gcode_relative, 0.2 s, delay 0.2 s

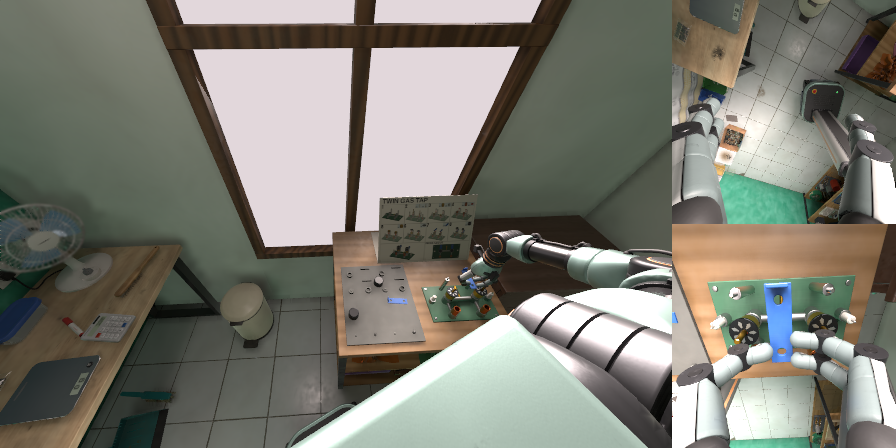R 277 -653 132, 0 -2 -100, -38 -93 2, 16, tips 0 -19 130, 12 14 131, -12 14 131. L 389 452 521, 1 -1 -100, 0 -100 1, 126, tips 0 75 145, 12 -74 147, -12 -74 147. Base. Head -26 46. Camera 125 -36 862, 63 -30 -72, -43 -90 0

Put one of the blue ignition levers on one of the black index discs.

T1 G91 G1 X-5.5 Y-14.0 Z-4.7 A0.0 B0.0 C0.0 S1.1
